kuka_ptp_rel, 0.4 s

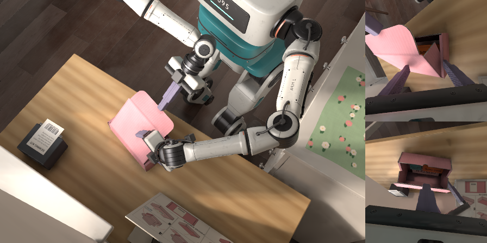R joints 104 -1 -105 112 -120 90 119, 445 49 176, 67 -3 -74, 5 100 0, 0. L joints 90 34 -104 71 -56 61 25, 559 104 102, -1 -52 -86, 1 86 -52, 99. Torso joints 329. Base. Camera 786 477 1338, -28 -27 -92, -73 68 2

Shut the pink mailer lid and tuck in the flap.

R: PTP_REL {A1 -3.54, A2 -3.46, A3 -6.32, A4 0.29, A5 -8.09, A6 1.13, A7 6.61}
L: PTP_REL {A1 0.07, A2 0.09, A3 -0.03, A4 0.21, A5 -0.05, A6 -0.07, A7 0.11}
L: GRIP(100.1)
